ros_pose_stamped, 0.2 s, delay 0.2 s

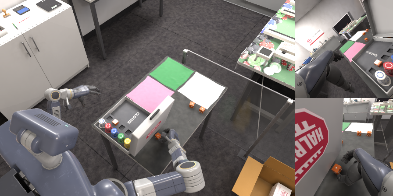R 559 -73 53, -12 64 -76, 99 14 -5, 46, tips 14 17 124, 24 77 126, 6 77 125, -10 40 66, -21 39 60. L 407 360 202, 33 -9 -94, -91 24 -34, 96, tips 15 12 123, 21 -106 124, 4 -106 125, -13 -107 122, -28 -104 102. Base. Camera 37 -444 1284, 44 41 -80, 66 -75 -2
right_pose: {position: {x: 0.5591, y: -0.0730, z: 0.0526}, orientation: {x: -0.623, y: -0.702, z: -0.209, w: 0.274}}
right_gripper: {position: 0.0456}
right_thumb: {thumb_x: 0.0145, thumb_y: 0.0166, thumb_z: 0.1241}
right_index: {index_x: 0.0235, index_y: 0.0771, index_z: 0.1257}
right_middle: {middle_x: 0.0063, middle_y: 0.0771, middle_z: 0.1253}
right_ring: {ring_x: -0.0097, ring_y: 0.0403, ring_z: 0.0662}
right_little: {little_x: -0.0214, little_y: 0.0387, little_z: 0.0600}
left_pose: {position: {x: 0.4072, y: 0.3602, z: 0.2021}, orientation: {x: -0.600, y: 0.781, z: -0.139, w: 0.106}}
left_gripper: {position: 0.0960}
left_thumb: {thumb_x: 0.0150, thumb_y: 0.0120, thumb_z: 0.1231}
left_index: {index_x: 0.0211, index_y: -0.1057, index_z: 0.1242}
left_middle: {middle_x: 0.0040, middle_y: -0.1062, middle_z: 0.1253}
left_ring: {ring_x: -0.0125, ring_y: -0.1069, ring_z: 0.1215}
left_little: {little_x: -0.0282, little_y: -0.1044, little_z: 0.1022}
base: {forward: 0.0000, left: 0.0000, turn_left: 0.000}

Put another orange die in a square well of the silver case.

right_pose: {position: {x: 0.5594, y: -0.0695, z: 0.0480}, orientation: {x: -0.624, y: -0.701, z: -0.210, w: 0.273}}
right_gripper: {position: 0.0457}
right_thumb: {thumb_x: 0.0146, thumb_y: 0.0164, thumb_z: 0.1241}
right_index: {index_x: 0.0235, index_y: 0.0773, index_z: 0.1257}
right_little: {little_x: -0.0212, little_y: 0.0386, little_z: 0.0600}
left_pose: {position: {x: 0.4074, y: 0.3603, z: 0.2021}, orientation: {x: -0.599, y: 0.781, z: -0.139, w: 0.106}}
base: {forward: 0.0001, left: -0.0001, turn_left: 0.000}
